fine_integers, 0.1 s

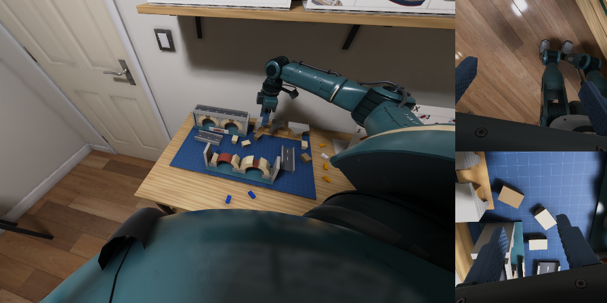R 508 -412 992, 2 3 -100, -86 50 0, 53. L 300 301 1193, 0 0 -100, 0 -100 0, 110. Base. Head -26 50. Camera 98 -35 1409, 57 -28 -77, -44 -90 0
50763,-41221,99238,-15494,26960,335,5318,29953,30058,119291,31408,1,17,11000,0,0,0,-4610,8757

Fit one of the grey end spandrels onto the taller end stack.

50773,-41185,99249,-15492,26956,326,5318,29974,30106,119271,31411,1,-7,11000,-1165,-2063,469,-4605,8739
